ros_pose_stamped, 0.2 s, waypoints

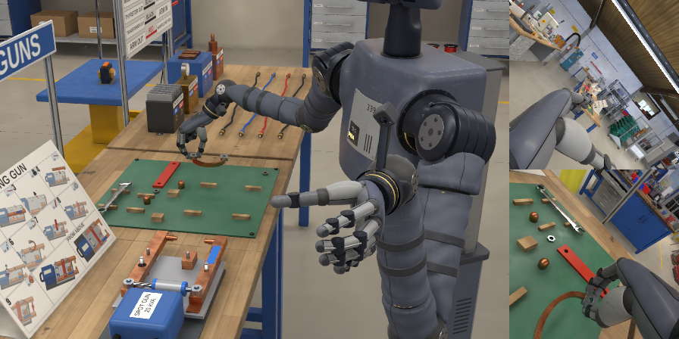R 294 -756 66, 3 0 -100, 96 -27 3, 16, tips 15 29 125, 24 60 125, 6 60 125, -10 43 56, -22 42 51. L 462 488 501, 100 7 4, 8 -99 -11, 96, tips 15 12 123, 21 -106 124, 4 -106 125, -13 -107 122, -28 -104 102. Base. Camera 737 1124 872, -30 -86 -41, -95 33 -1
right_pose: {position: {x: 0.2943, y: -0.7560, z: 0.0657}, orientation: {x: 0.796, y: 0.606, z: 0.011, w: 0.011}}
right_gripper: {position: 0.0162}
right_thumb: {thumb_x: 0.0147, thumb_y: 0.0285, thumb_z: 0.1250}
right_index: {index_x: 0.0236, index_y: 0.0598, index_z: 0.1253}
right_middle: {middle_x: 0.0063, middle_y: 0.0596, middle_z: 0.1251}
right_ring: {ring_x: -0.0101, ring_y: 0.0433, ring_z: 0.0557}
right_little: {little_x: -0.0218, little_y: 0.0418, little_z: 0.0510}
left_pose: {position: {x: 0.4617, y: 0.4882, z: 0.5011}, orientation: {x: -0.694, y: 0.011, z: -0.716, w: 0.066}}
left_gripper: {position: 0.0960}
left_thumb: {thumb_x: 0.0150, thumb_y: 0.0120, thumb_z: 0.1231}
left_index: {index_x: 0.0211, index_y: -0.1056, index_z: 0.1242}
left_middle: {middle_x: 0.0040, middle_y: -0.1062, middle_z: 0.1253}
left_ring: {ring_x: -0.0126, ring_y: -0.1069, ring_z: 0.1215}
left_little: {little_x: -0.0282, little_y: -0.1044, little_z: 0.1022}
base: {forward: 0.0000, left: 0.0000, turn_left: 0.000}

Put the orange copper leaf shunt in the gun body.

right_pose: {position: {x: 0.3092, y: -0.6965, z: 0.0810}, orientation: {x: 0.693, y: 0.720, z: 0.014, w: 0.003}}
right_gripper: {position: 0.0015}
right_thumb: {thumb_x: 0.0177, thumb_y: 0.0586, thumb_z: 0.1139}
right_index: {index_x: 0.0218, index_y: 0.0481, index_z: 0.1211}
right_middle: {middle_x: 0.0053, middle_y: 0.0470, middle_z: 0.1196}
right_ring: {ring_x: -0.0102, ring_y: 0.0436, ring_z: 0.0555}
right_little: {little_x: -0.0214, little_y: 0.0418, little_z: 0.0510}
left_pose: {position: {x: 0.4621, y: 0.4887, z: 0.5006}, orientation: {x: -0.694, y: 0.011, z: -0.717, w: 0.066}}
base: {forward: 0.0001, left: -0.0001, turn_left: 0.001}
